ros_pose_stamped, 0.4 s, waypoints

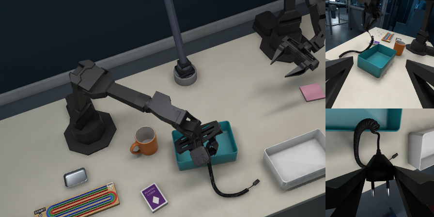R 467 -134 186, 20 36 -91, 18 90 39, 34. L 326 220 240, 16 -97 -20, -97 -19 13, 66. Camera 979 -402 1214, -58 16 -80, 42 90 -12
right_pose: {position: {x: 0.4668, y: -0.1336, z: 0.1864}, orientation: {x: 0.109, y: 0.972, z: 0.193, w: 0.079}}
right_gripper: {position: 0.0338}
left_pose: {position: {x: 0.3263, y: 0.2199, z: 0.2401}, orientation: {x: 0.626, y: -0.459, z: 0.453, w: 0.440}}
left_gripper: {position: 0.0660}

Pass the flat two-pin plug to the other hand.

right_pose: {position: {x: 0.4599, y: -0.1344, z: 0.2189}, orientation: {x: -0.028, y: 0.970, z: 0.201, w: 0.134}}
right_gripper: {position: 0.0238}
left_pose: {position: {x: 0.3406, y: 0.1932, z: 0.2555}, orientation: {x: 0.565, y: -0.544, z: 0.480, w: 0.393}}
left_gripper: {position: 0.0630}
